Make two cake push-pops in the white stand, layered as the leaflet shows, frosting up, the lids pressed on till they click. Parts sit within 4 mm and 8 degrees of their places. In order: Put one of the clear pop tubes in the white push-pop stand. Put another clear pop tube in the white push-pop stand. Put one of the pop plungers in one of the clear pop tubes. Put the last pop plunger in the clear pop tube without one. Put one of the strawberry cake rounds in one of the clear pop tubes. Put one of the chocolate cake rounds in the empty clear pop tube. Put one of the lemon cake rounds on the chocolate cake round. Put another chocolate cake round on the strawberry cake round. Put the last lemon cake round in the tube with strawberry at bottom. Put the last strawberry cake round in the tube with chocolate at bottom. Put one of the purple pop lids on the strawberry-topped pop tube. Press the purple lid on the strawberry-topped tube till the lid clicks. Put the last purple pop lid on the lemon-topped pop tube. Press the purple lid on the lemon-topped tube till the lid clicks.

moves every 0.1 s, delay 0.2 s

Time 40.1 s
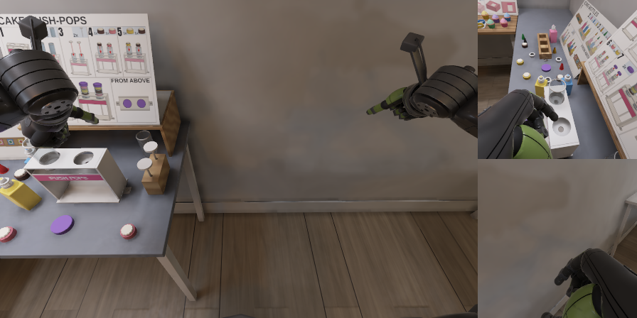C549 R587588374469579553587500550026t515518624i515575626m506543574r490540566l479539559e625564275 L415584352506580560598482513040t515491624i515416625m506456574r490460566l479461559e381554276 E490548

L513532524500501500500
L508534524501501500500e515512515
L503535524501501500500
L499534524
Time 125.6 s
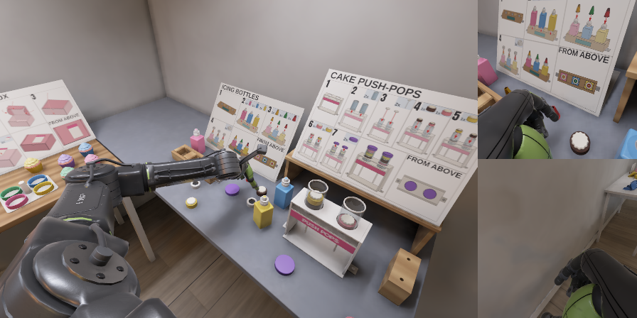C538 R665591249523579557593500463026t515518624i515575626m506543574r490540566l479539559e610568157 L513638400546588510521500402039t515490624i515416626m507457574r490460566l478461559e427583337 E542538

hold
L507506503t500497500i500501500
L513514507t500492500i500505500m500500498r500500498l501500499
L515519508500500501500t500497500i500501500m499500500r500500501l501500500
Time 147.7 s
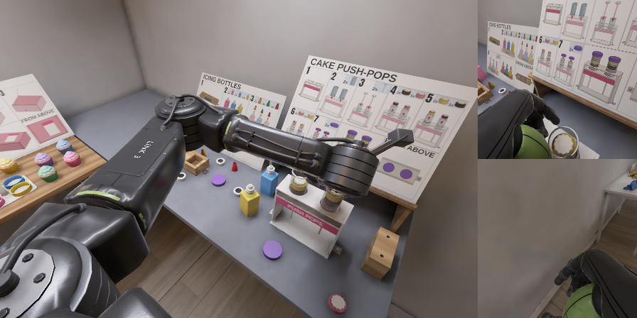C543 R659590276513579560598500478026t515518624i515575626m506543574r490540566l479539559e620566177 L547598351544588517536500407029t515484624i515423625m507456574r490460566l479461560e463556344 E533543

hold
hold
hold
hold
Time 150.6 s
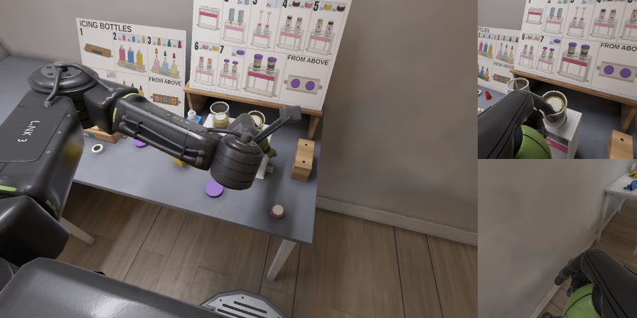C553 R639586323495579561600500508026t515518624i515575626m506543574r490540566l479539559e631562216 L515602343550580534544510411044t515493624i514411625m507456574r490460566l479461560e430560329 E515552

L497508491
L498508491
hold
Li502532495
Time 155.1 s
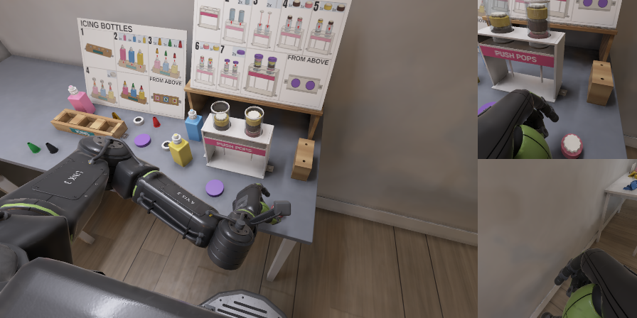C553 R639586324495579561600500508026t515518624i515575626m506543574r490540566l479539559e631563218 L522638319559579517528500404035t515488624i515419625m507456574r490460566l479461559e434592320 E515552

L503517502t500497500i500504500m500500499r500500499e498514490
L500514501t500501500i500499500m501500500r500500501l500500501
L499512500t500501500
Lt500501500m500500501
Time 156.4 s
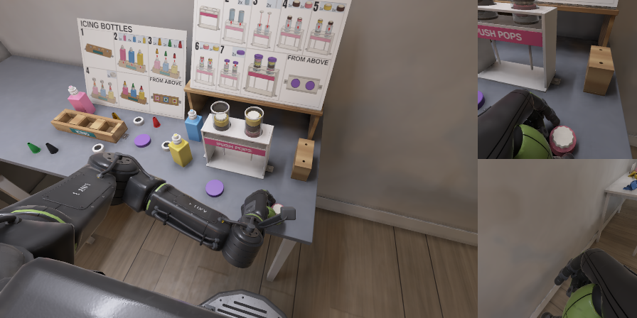C553 R639586324495579561600500508026t515518624i515575626m506543574r490540566l479539559e631563218 L526649321559579517528500404025t515481624i515425625m506456574r490460567l479461560e434598315 E515552

Lt500496500i500503500
Lt500496500i500504500
Lt499500500i500499500
Lt500497499i500504499m500500499r500500498l500499499
Lt500496499m500500497r500500497l501500497
Lt500495499i500505499
Lm500500497r500500497l501500497
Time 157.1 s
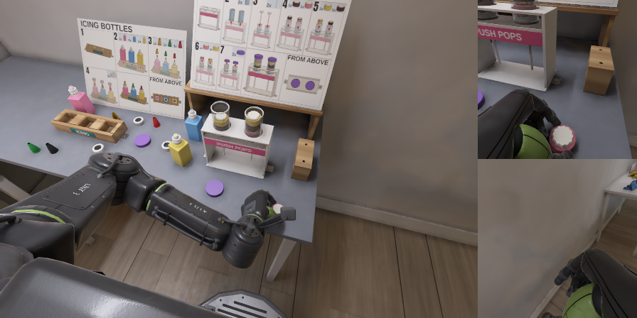C553 R639586324495579561600500508026t515518624i515575626m506543574r490540566l479539559e631563218 L526649321559579517528500404020t515478624i515428625m506456574r490460566l478461559e435599315 E515552

Lm500500497r500500497l500500497
L499497499m500500497r500500497
L499489499m500500497l500499498
L499480500m500500497r500499498
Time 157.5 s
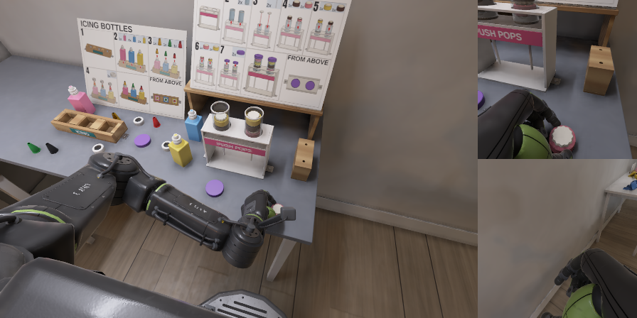C553 R639586324495579561600500508026t515518624i515575626m506543574r490540566l479539559e631563218 L526649321559579517528500404019t515477624i515429625m506456570r490460562l479461556e435599315 E515552

L499472500e500488509
L499464500e502485511
L499457500499500500500r499499499l500499499e503484511
L499451500e504482512
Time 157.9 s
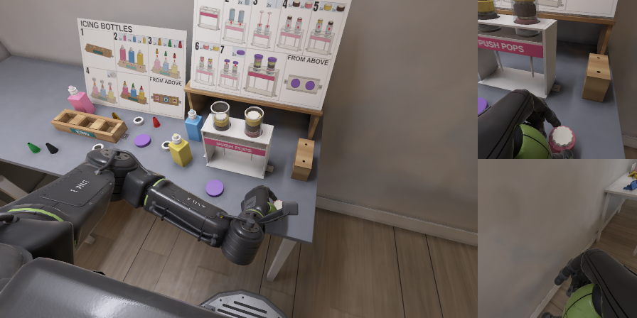C553 R639586324495579561600500508026t515518624i515575626m506543574r490540566l479539559e631563218 L526639321559579517527500404019t515476624i515429625m506456567r491459560l479460554e435594319 E515552

L499448500e507480512
L499447500e509479512
L498447501e508478512
L495448504t501496500i501504500e504476512
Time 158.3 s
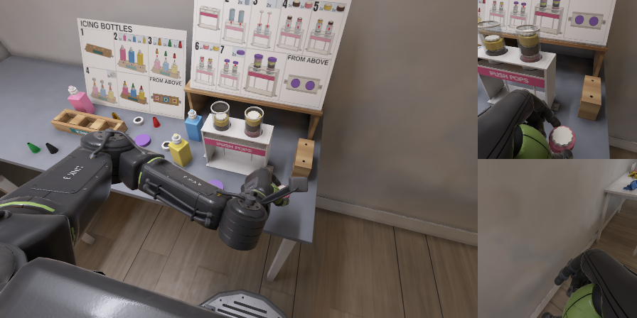C553 R639586324495579561600500508026t515518624i515575626m506543574r490540566l479539559e631563218 L525618321559579516528499404018t515476624i515429625m506456566r490459559l478459553e437586324 E515552

L487453513e490474509
L479460522e473474505
L472470529t500495499i500505499e458477499
L467479534
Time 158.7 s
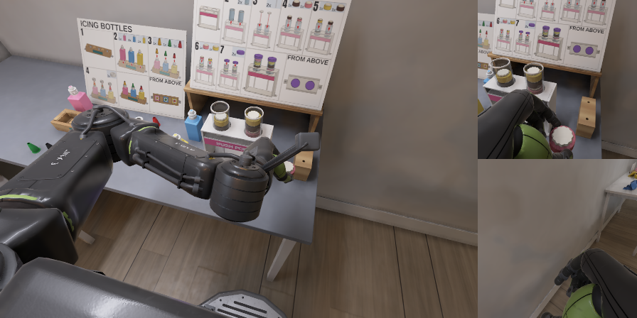C553 R639586324495579561600500508026t515518624i515575626m506543574r490540566l479539559e631563218 L522597325559579516527499404018t515476624i516430625m506456566r490459559l478459553e432574327 E515552

L465483536
L466484537
L466486537
L465486537e461485479
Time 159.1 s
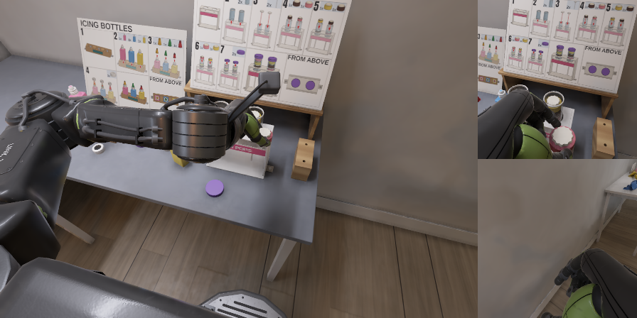C553 R639586324495579561600500508026t515518624i515575626m506543574r490540566l479539559e631563218 L508588341559579516527499404017t515476624i515430625m506456566r490459559l478459553e412567322 E515552

L465486537e465486479
L465485537e473489481
L465486537e478491483
L465488537e482491485
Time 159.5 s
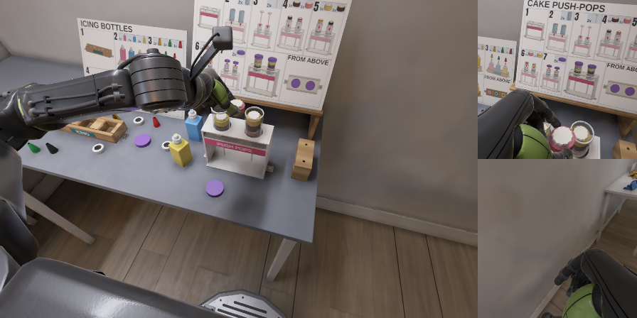C553 R639586324495579561600500508026t515518624i515575626m506543574r490540566l479539559e631563218 L494582358559579516527499404017t515475624i515430625m506456566r490459559l478459553e397562313 E515552

L468498534
L472509529
L482519518
L492524506
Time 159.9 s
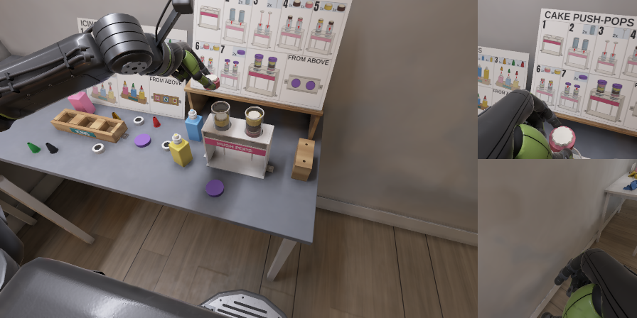C553 R639586324495579561600500508026t515518624i515575626m506543574r490540566l479539559e631563218 L480580373559579516527499404017t515475624i515430625m506456566r490459559l478459553e390560307 E515552

L499516500
L500505498
hold
hold
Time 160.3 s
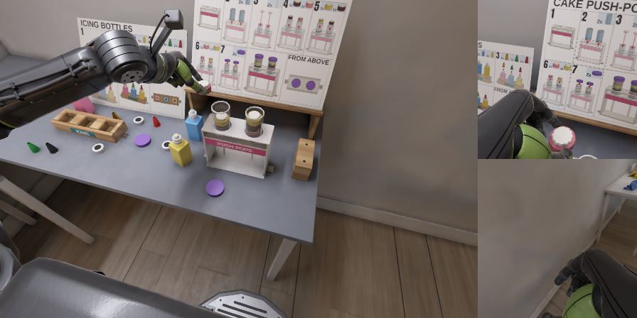C553 R639586324495579561600500508026t515518624i515575626m506543574r490540566l479539559e631563217 L477587377559579516527499404017t515475624i515430625m506456566r490459559l478459553e389562306 E515552

hold
hold
L500498500
hold
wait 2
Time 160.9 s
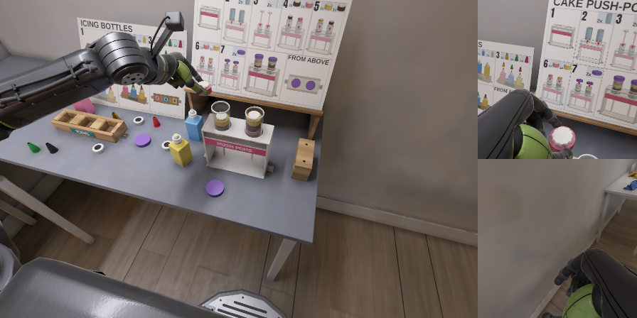C553 R639586324495579561600500508026t515518624i515575626m506543574r490540566l479539559e631563218 L477587377559579516527499404017t515475624i515430625m506456566r490459559l478459553e390562306 E515552

L508501492
L516502486
L518503484
L517503486
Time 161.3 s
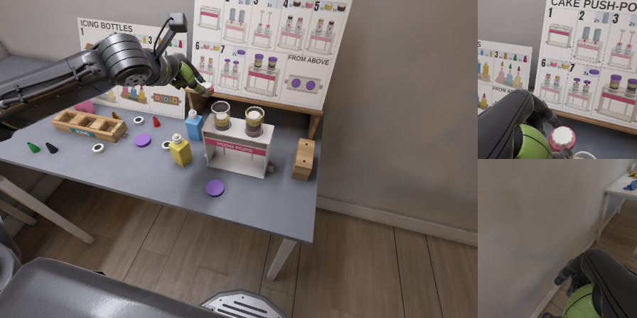C553 R639586324495579561600500508026t515518624i515575626m506543574r490540566l479539559e631563218 L481588374559579516527499404017t515475624i515430625m506456566r490459559l478459553e391563307 E515552

L514504488
L509506491
L505508494
L502508497
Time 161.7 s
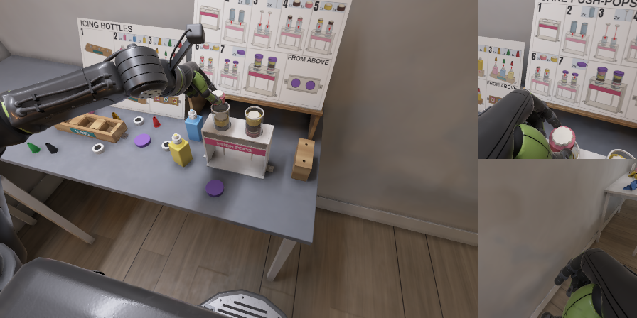C553 R639586324495579561600500508026t515518624i515575626m506543574r490540566l479539559e631563218 L487590369559579516527500404017t515475624i515430625m506456566r490459559l478459553e394565310 E515552

L500507499
L499506499
L498503499
hold
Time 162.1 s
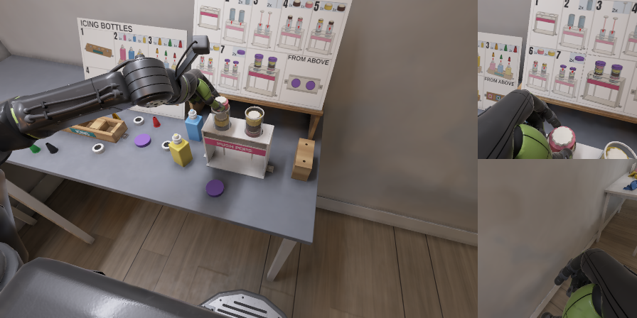C553 R639586324495579561600500508026t515518624i515575626m506543574r490540566l479539559e631563218 L488594368559579516527499404017t515475624i515430625m506456566r490459559l478459553e394567310 E515552

L499499499
hold
Lt500497500i500504500
Lt500499500i500501500
Lt500501500i500499500
Lt500503500i500497500
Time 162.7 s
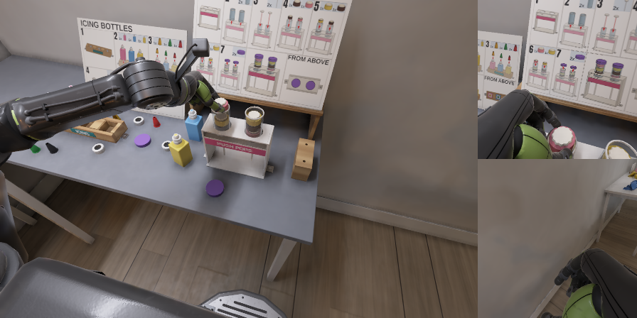C553 R639586324495579561600500508026t515518624i515575626m506543574r490540566l479539559e631563218 L487594368559579516527499404017t515475624i515430625m506456566r490459559l478459553e394567309 E515552

Lt500505500i500495500
Lt500507500i500493500m500500504r500500502l500500502
Li500495500m500500506r500500503
Lm500500506r500500504l501502503
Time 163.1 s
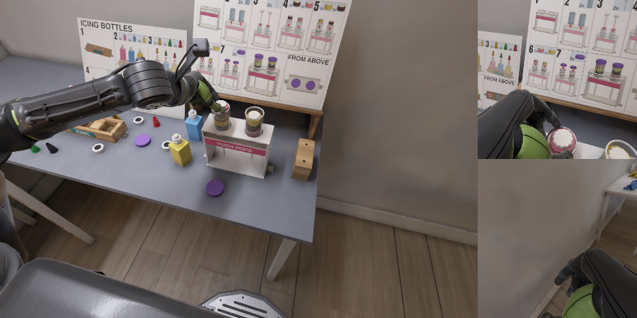C553 R639586324495579561600500508026t515518624i515575626m506543574r490540566l479539559e631563218 L488594368559579516527499404023t515479624i515426625m506456566r490459559l478459553e394567309 E515552

Lm500500504r500499503l501502503
Lr500500502
Lt500501500r500500502l500501502
Lm500500501l500500502
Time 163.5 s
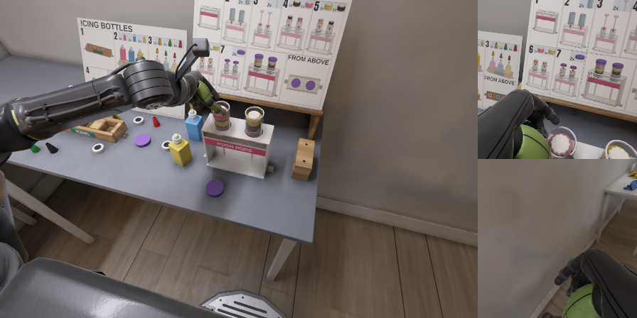C553 R639586324495579561600500508026t515518624i515575626m506543574r490540566l479539559e631563218 L488594368559579516527499404029t515483624i515423625m506457573r490458563l479461557e394567309 E515552

hold
Lr500501501
hold
L498497499t500506500i500494500r500501501
L494489498500499500500t500515500i500485500e495492498
L487483496500498499500
L475494492500495499500
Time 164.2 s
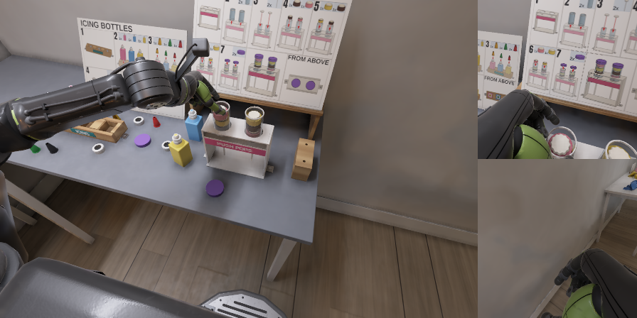C553 R639586324495579561600500508026t515518624i515575626m506543574r490540566l479539559e631563218 L487593368559579516528499404034t515487624i515420625m506457574r490460566l478461559e393565309 E515552

L463510489501493500500
L458520488501493500500
L458524488500493499500
L459526489500492499500
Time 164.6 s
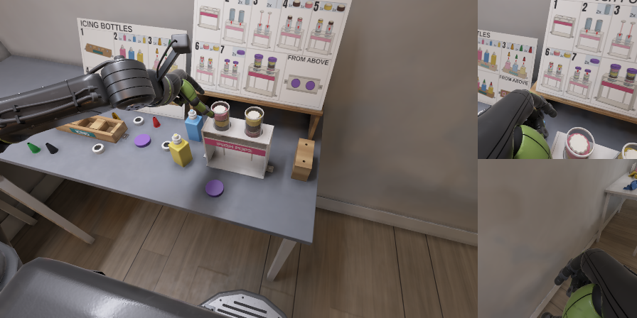C553 R639586324495579561600500508026t515518624i515575626m506543574r490540566l479539559e631563217 L475594365558579522535500406052t515499624i515408625m506457574r490460566l478461559e383563299 E515552

L459526490500492499500
L459526493500492499500
L459526498501492499500
L459526504501492500500
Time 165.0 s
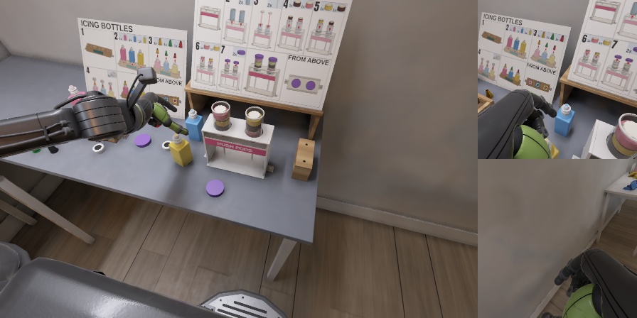C553 R639586324495579561600500508026t515518624i515575626m506543574r490540566l479539559e631563218 L457605362556578529546499411052t515499624i515408625m506457574r490460566l478461559e375558285 E515552

L459525509500492500500
L460525514500492499500
L462524518501492499500
L462524519501492500500
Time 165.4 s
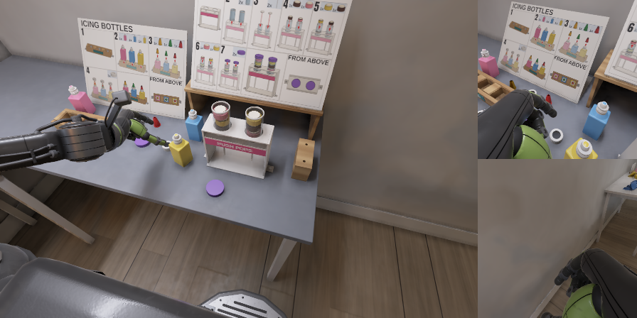C553 R639586324495579561600500508026t515518624i515575626m506543574r490540566l479539559e632563218 L439617365553577536556500417052t515499624i515408625m506457574r490460566l478461559e373555280 E515552

L463523519501492500500
L464522518500493500500
L466520517500493500500
L472518514501494500500
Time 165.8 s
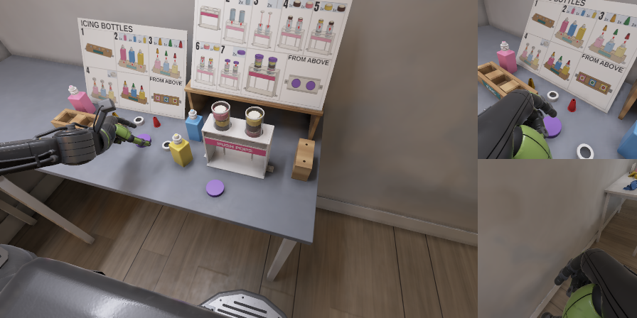C553 R639586324495579561600500508026t515518624i515575626m506543574r490540566l479539559e632563218 L423628374549576542565500424052t515499624i515408625m506457574r490460566l478461559e374557281 E515552

L478513510501495500500
L487507505
hold
hold
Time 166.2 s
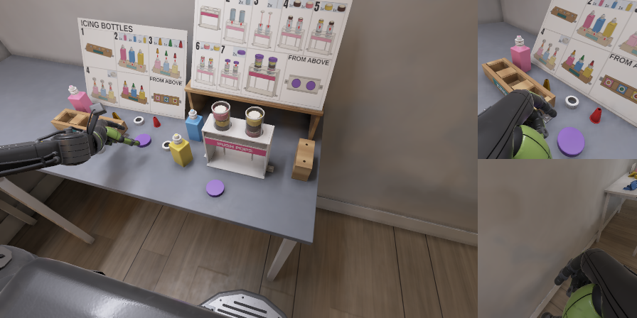C553 R639586324495579561600500508026t515518624i515575626m506543574r490540566l479539559e632563218 L411635380546576546571500430052t515499624i515408625m506457574r490460566l478461559e375560283 E515552

hold
hold
hold
L501498500
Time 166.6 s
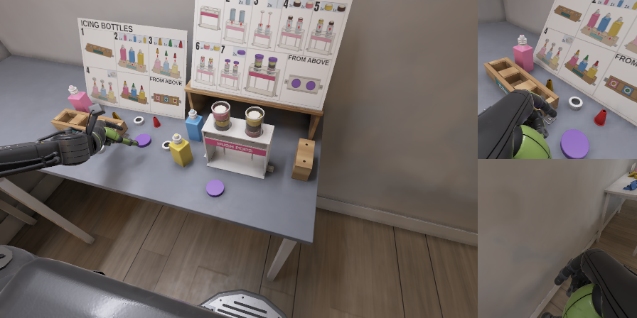C553 R639586324495579561600500508026t515518624i515575626m506543574r490540566l479539559e632563218 L411636380546576547571500430052t515499624i515408625m506457574r490460566l478461559e375561283 E515552

hold
hold
hold
L503506506t500497500i500504500
L507513513t500493501i500507501m500500498r500500498l501500498
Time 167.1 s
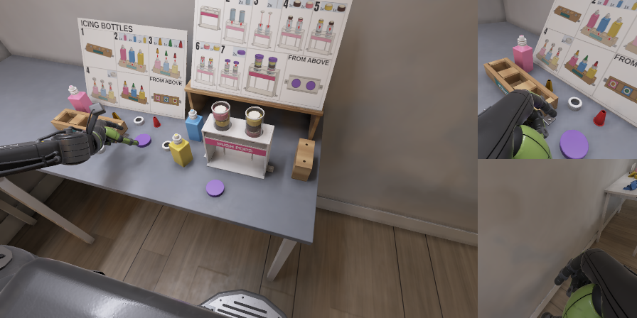C553 R639586324495579561600500508026t515518624i515575626m506543574r490540566l479539559e632563218 L411635380546576547571500430052t515499624i515408625m506457574r490460566l478461559e375561283 E515552

L509518516t500498500i500503500m500499500r500500501l501500500e511515518
L507519515500499500500t501494500i501506500m500500498r500500499l500500499e512515518
L505518511t501500500i500501500m500500501r500500501l500500501e510516512
L503518504t500495500i500505500m500500499r500500498l500500499
